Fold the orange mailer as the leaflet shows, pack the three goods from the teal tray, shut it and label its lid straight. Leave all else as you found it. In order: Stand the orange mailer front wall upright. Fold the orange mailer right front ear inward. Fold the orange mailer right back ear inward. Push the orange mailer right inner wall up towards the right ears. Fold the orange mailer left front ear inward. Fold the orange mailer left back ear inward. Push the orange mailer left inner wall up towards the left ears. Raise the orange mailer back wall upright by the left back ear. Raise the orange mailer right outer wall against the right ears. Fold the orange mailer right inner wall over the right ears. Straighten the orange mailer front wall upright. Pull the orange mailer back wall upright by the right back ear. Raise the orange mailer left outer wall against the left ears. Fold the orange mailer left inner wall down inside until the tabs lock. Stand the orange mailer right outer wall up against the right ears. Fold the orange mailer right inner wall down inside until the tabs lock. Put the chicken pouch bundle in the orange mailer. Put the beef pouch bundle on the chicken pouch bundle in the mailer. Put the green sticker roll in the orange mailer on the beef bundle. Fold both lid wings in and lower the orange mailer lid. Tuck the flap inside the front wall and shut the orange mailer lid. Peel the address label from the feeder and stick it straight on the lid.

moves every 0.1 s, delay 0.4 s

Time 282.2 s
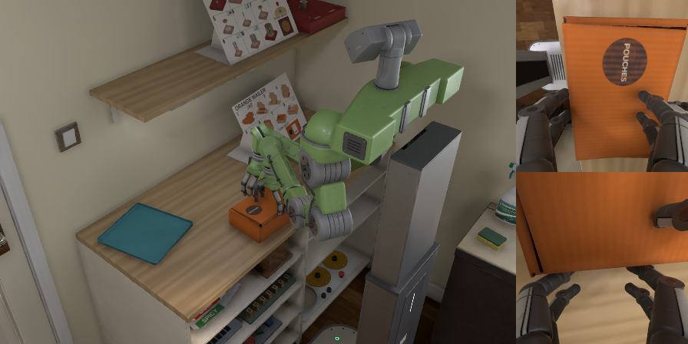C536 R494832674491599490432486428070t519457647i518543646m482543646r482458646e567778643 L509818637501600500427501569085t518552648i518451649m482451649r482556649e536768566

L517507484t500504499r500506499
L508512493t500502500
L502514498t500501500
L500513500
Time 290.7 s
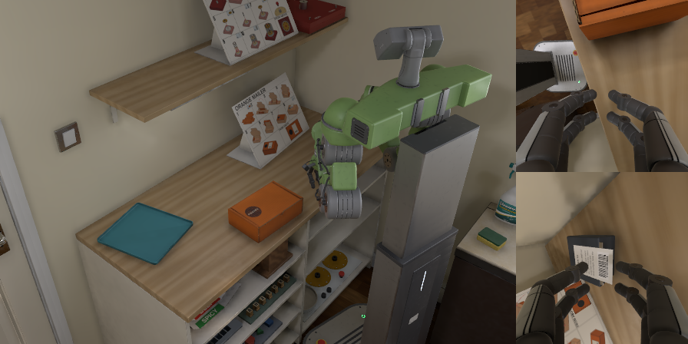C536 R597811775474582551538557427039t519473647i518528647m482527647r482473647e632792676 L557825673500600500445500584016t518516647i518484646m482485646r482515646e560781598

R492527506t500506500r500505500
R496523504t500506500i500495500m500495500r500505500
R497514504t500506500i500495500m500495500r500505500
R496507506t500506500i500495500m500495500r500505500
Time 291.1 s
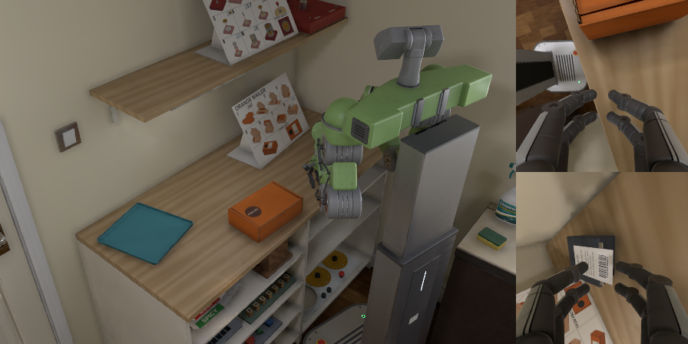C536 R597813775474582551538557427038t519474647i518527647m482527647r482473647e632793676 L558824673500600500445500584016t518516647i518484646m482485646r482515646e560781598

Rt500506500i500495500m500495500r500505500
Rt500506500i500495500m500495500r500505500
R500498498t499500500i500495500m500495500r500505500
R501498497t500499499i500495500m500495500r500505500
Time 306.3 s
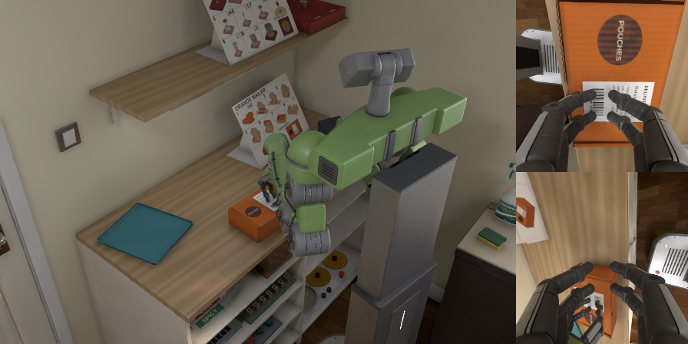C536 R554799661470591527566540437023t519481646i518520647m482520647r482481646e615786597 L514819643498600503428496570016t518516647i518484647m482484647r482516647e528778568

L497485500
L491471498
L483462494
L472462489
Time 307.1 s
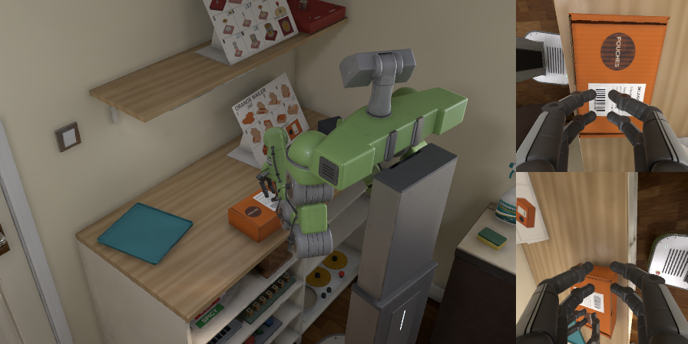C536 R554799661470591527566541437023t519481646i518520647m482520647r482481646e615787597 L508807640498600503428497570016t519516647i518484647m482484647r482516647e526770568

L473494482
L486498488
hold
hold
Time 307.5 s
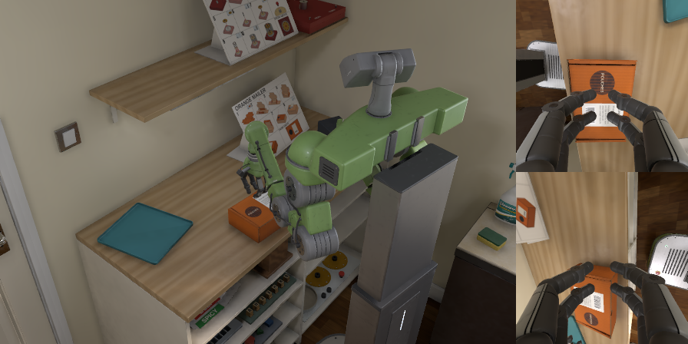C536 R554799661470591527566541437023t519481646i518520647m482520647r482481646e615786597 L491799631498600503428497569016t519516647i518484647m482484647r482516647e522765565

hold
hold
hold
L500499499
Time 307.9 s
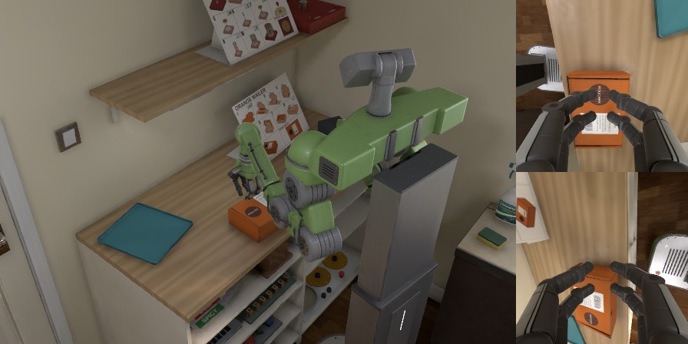C536 R554799661470591527566541437023t519481646i518520647m482520647r482481646e615786597 L487799628498600502428497570016t519516647i518484647m482484647r482516647e521765564

hold
hold
hold
hold
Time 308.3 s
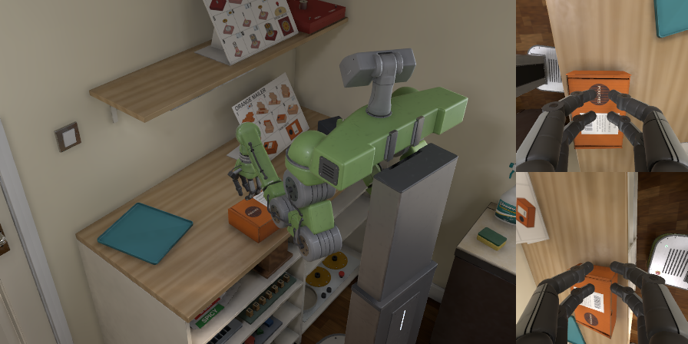C536 R554799661470591527566541437023t519481646i518520647m482520647r482481646e615786597 L487799629498600502428497570016t519516647i518484647m482484647r482516647e521765564

hold
hold
hold
hold
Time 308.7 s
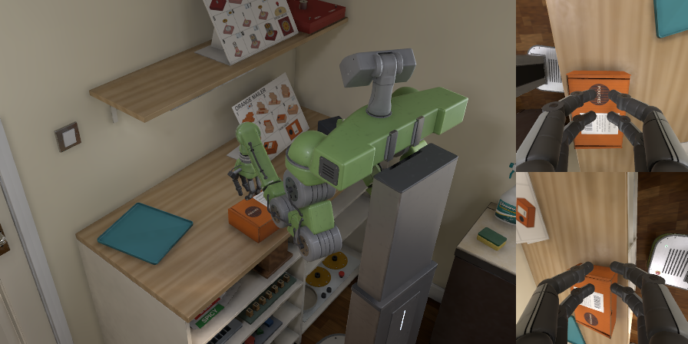C536 R554799661470591527566541437023t519481646i518520647m482520647r482481646e615786597 L487799629498600502428497570016t519516647i518484647m482484647r482516647e521765564

done
